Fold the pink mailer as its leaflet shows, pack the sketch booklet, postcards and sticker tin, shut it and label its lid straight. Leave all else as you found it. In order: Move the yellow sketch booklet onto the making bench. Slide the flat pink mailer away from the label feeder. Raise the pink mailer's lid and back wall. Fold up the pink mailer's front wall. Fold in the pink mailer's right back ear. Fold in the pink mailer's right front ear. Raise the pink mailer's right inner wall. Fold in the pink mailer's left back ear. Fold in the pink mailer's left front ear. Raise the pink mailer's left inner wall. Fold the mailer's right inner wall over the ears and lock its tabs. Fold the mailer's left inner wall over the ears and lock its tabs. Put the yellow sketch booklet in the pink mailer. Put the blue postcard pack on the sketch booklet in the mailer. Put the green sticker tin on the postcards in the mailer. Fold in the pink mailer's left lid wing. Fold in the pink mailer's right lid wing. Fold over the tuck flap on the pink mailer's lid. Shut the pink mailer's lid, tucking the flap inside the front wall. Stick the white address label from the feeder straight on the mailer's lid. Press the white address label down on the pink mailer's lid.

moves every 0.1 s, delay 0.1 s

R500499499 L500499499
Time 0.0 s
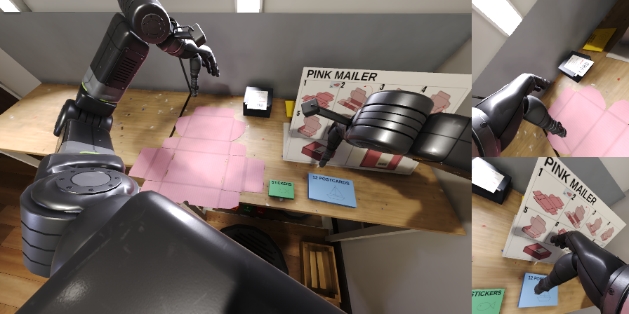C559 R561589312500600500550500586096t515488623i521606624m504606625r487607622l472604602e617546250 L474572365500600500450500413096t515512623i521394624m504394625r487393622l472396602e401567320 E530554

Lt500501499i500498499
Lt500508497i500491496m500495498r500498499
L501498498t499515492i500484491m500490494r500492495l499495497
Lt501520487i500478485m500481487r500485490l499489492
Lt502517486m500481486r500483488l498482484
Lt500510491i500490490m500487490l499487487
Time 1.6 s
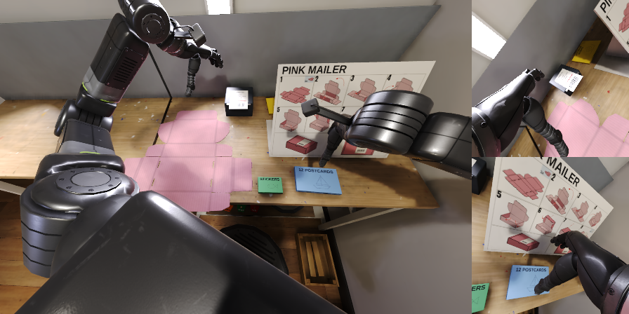C559 R561589312500600500550500586096t515488623i521606624m504606625r487607622l472604602e616546250 L474572365500600500450500413096t515536606i521370607m504370608r487369605l470377586e401567320 E530554

B500500484
hold
hold
hold
hold
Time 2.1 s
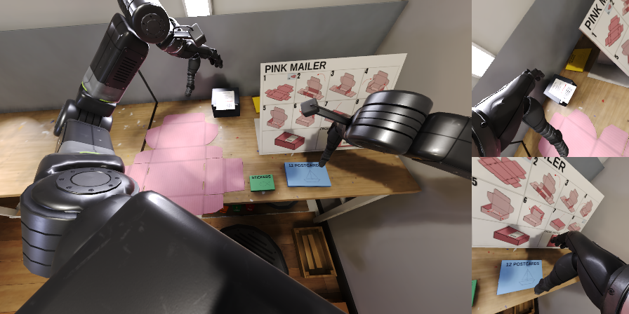C559 R560589312500600500550500586096t515488623i521606624m504606625r487607622l472604602e616546250 L474572365500600500450500413096t515536606i521370607m504370608r487369605l470377586e401567320 E530554

hold
L498508505501506499500
L495517512502512499500
L495523518502517499500
L498523520502519499500
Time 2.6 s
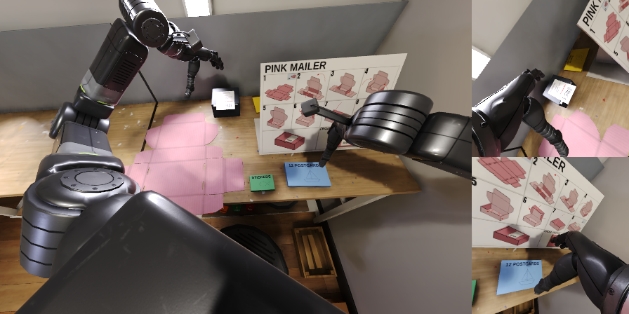C559 R560589312500600500550500586096t515488623i521606624m504606625r487607622l472604602e616546250 L473575368501600501443501418096t515536606i521370607m504370608r487369605l470377586e399568317 E530554

L505520519502519499500
L511516519501518499500
L520512519500518500500
L529509520499518501500
L538507520499518502500
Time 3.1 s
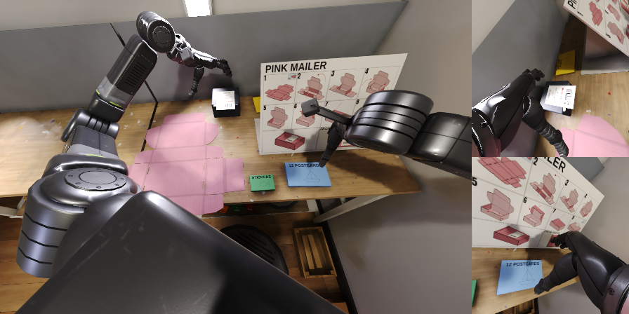C559 R561589312500600500550500586096t515488623i521606624m504606625r487607622l472604602e617546250 L475585377503600501422503438096t515536606i521370607m504370608r487369605l470377586e404574319 E530554

L543506520500517502500
L546506519500516503500
L546507517500515503500
L544508515500514502500
L538510513500511502500
